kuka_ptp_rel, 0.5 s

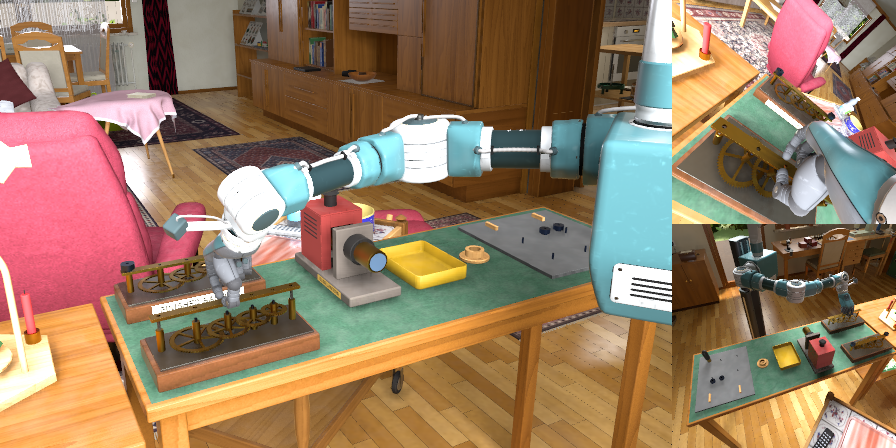R joints 87 -3 -93 65 53 -95 104, 633 114 87, 0 1 -100, 81 -59 -1, 6, tips 16 32 107, 18 60 109, 7 45 63, -10 42 56, -22 42 51. Torso joints 601. Base. Camera 62 881 553, 41 -85 -34, -90 -44 -1

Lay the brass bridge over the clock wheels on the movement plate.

PTP_REL {A1 -0.87, A2 -0.03, A3 -0.35, A4 -0.16, A5 -0.62, A6 0.56, A7 0.33}
GRIP(0.0)
